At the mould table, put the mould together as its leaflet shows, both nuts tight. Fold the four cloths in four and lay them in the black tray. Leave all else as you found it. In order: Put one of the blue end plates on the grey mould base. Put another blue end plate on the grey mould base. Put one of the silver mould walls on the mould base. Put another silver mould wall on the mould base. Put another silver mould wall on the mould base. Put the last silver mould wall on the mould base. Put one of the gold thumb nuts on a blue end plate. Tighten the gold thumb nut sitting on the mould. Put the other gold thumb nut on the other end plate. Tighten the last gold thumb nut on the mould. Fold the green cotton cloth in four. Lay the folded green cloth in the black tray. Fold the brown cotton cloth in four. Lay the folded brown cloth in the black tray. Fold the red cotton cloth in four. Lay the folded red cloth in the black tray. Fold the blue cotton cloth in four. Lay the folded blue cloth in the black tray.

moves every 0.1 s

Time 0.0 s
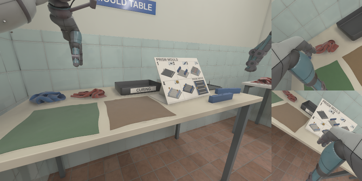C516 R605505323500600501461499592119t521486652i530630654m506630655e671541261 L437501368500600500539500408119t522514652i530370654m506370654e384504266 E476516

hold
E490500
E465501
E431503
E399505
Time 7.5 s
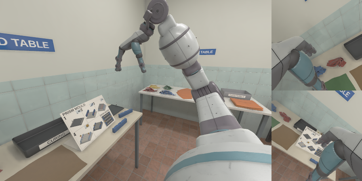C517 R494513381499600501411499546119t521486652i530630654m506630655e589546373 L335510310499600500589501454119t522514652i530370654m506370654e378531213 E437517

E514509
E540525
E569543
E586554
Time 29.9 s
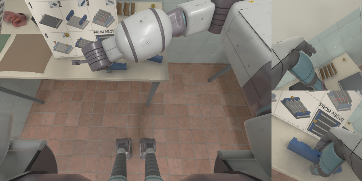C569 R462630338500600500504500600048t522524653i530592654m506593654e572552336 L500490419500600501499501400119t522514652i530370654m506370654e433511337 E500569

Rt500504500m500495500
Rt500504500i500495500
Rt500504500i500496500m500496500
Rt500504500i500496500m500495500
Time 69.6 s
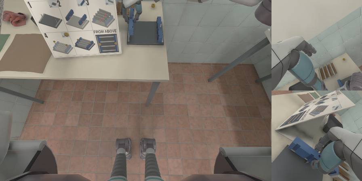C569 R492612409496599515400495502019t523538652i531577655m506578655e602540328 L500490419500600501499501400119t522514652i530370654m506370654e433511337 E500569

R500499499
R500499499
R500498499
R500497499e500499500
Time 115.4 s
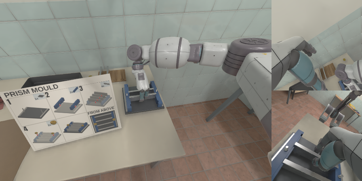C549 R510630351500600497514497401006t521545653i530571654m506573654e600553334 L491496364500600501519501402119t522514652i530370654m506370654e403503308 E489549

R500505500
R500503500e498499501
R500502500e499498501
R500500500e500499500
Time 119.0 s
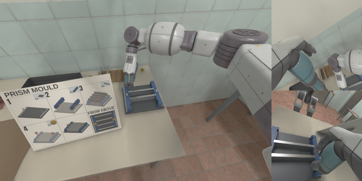C549 R492615369500600498468499405025t521536653i530580655m506581654e589547338 L491496364500600501519501402119t522514652i530370654m506370654e403503309 E489549

R478498523501517500500e488500503
R478499522502517500500e488501503
R478498523502517500500e488499503
R477499522501517501500e488500503
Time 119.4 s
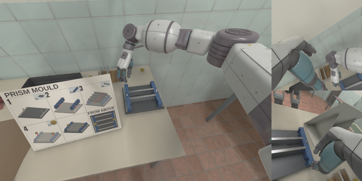C549 R483614378501600499446500416025t521536653i530580655m506581654e583547340 L491496364500600501519501402119t522514652i530370654m506370654e403503309 E489549

R476501523501518501500e487501503
R474502524501518500500e484502503
R473504524501517500500e482502503
R472505524501517501500e481503503
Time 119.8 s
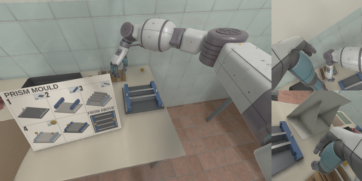C549 R473615387501600499427500431025t521536653i530580655m506581654e576548342 L491496364500600501519501402119t522514652i530370654m506370654e403503309 E489549

R472505524502517501500e481502503
R472504524502518500500e480502503
R472506523501518500500e480502502
R472505524501517501500e478502502
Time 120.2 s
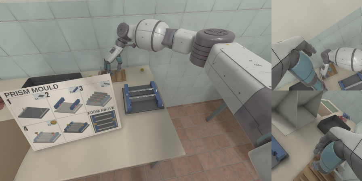C549 R462617397501600499413500451025t521536653i530580655m506581654e567549343 L491496364500600501519501402119t522514652i530370654m506370654e403503309 E489549

R472505524501517501500e477501502
R472506524501518500500
R472507523501518500500
R474508522502516500500
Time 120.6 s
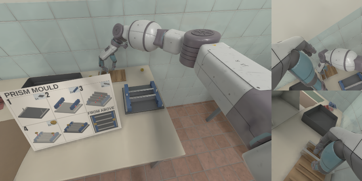C549 R451619406500600498404500473025t521536653i530580655m506581654e557549343 L491496364500600501519501402119t522514652i530370654m506370654e403503309 E489549

R480514517502512500500
R487521511502508500500
R495527505e493512499
R499527502501501501500e497512498
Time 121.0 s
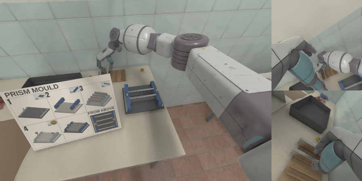C549 R445626411501600499401501486025t521536653i530580655m506581654e550553343 L491496364500600501519501402119t522514652i530370654m506370654e404503309 E489549

R500523500
R500518500
R500510500
hold
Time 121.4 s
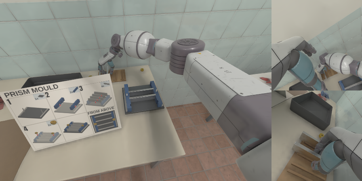C549 R445633411500600500401500486024t521536653i530580655m506580654e549557342 L491496364500600501519501402119t522514652i530370654m506370654e403503309 E489549

hold
hold
hold
Rt500503500i500496500m500497500
Rt500504500i500494500m500495500
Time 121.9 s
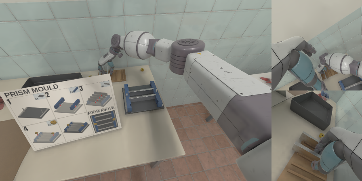C549 R445633411500600500401500485021t521537653i530578655m506578654e549557342 L491496364500600501519501402119t522514652i530370654m506370654e403503309 E489549

Ri500494500
Rt500503500i500494499m500496500
Rt500503500i500494499m500496500
Rt500503500i500499499m500496500
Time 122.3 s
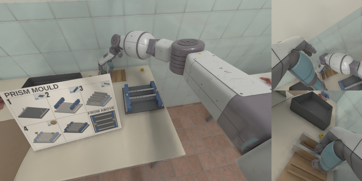C549 R445633411500600500401500485011t521541653i530572654m506573654e549557342 L491496364500600501519501402119t522514652i530370654m506370654e403503309 E489549

Rt500503500i500501500m500495500
Rt500499500i501500500m500501500
Rt501508497i500493498m500497498
Rt502518494i500486496m500494497
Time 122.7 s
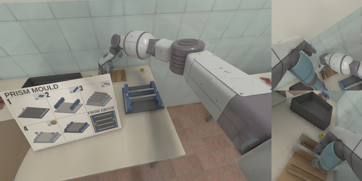C549 R445633411500600500401500485009t522543652i530572654m506572654e549557342 L491496364500600501519501402119t522514652i530370654m506370654e403503309 E489549

Rt503525491i499483494m500491496
Rt502523492
Ri499483493m501491496
hold
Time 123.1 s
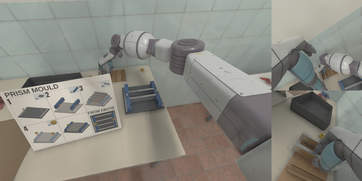C549 R445633411500600500401500485006t522545652i530571654m506572654e549557342 L491496364500600501519501402119t522514652i530370654m506370654e403503309 E489549

hold
hold
R500494500
R501488500
R500479500
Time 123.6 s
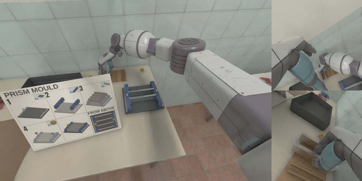C549 R445631411500600500401500485006t522544652i530571654m506572654e549556342 L491496364500600501519501402119t522514652i530370654m506370654e404503308 E489549

R500473500
R500467499e504481503
R501466499e505480503
R503469498e507482503
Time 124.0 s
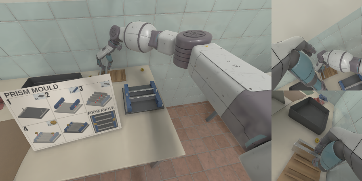C549 R445619411500600500401500485006t521544652i530571654m506572654e551550343 L491496364500600501519501402119t522514652i530370654m506370654e403503309 E489549

R505476495500499500500e510487502
R510482491500494500500e513491501
R515487487500490500500e515495500
R520492484499488500500e517498500
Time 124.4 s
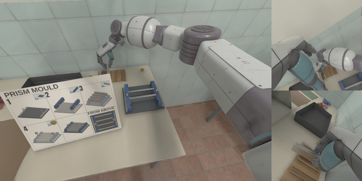C549 R449614407500600501403500477006t522544652i530571654m506572654e557547344 L491496364500600501519501402119t522514652i530370654m506370654e403503308 E489549

R521494482499487500500e519499499
R523496481499487500500e520500499
R522497480499487500500e519500499
R522496481499487500500e519499498
